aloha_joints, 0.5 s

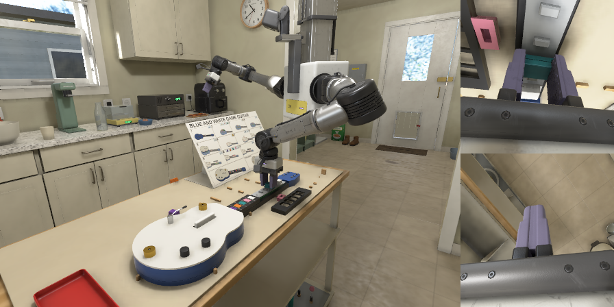R joints 135 72 -116 121 88 -76 -138, 480 -361 398, 52 2 -85, 10 -99 4, 0. L joints 87 68 -117 125 74 -66 -84, 365 320 62, -4 -3 -100, 58 -82 0, 29. Torso joints 398. Base. Camera 721 1159 436, -23 -93 -27, -97 25 -3
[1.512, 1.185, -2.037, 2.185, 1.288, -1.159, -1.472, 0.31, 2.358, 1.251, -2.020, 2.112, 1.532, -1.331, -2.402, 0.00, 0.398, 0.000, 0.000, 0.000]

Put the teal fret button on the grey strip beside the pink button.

[1.531, 1.198, -2.023, 2.204, 1.311, -1.184, -1.476, 0.00, 2.358, 1.251, -2.020, 2.112, 1.532, -1.330, -2.402, 0.00, 0.398, 0.000, 0.000, 0.000]
